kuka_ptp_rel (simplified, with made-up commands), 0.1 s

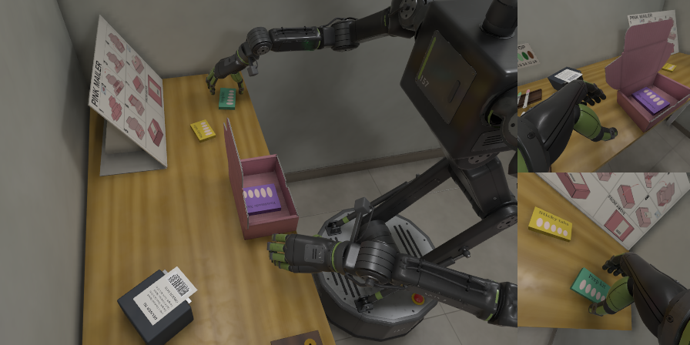R joints 17 48 -12 91 30 -67 22, 512 -453 805, -3 -11 -99, 97 -23 -1, 79, tips 15 0 125, 21 94 125, 4 94 125, -13 94 122, -27 95 107. L joints 32 64 -47 109 79 -32 26, 478 197 887, 0 -57 -82, -97 20 -14, 64, tips 15 -7 125, 21 -86 125, 4 -87 125, -12 -87 122, -27 -89 109. Torso joints 414. Base. Camera 688 620 1680, -17 -62 -77, -97 23 4

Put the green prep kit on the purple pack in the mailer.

R: PTP_REL {A1 -0.48, A2 -0.55, A3 -0.22, A4 -0.98, A5 -0.56, A6 1.32, A7 -0.07}
R: GRIP(78.7)
L: GRIP(64.6)
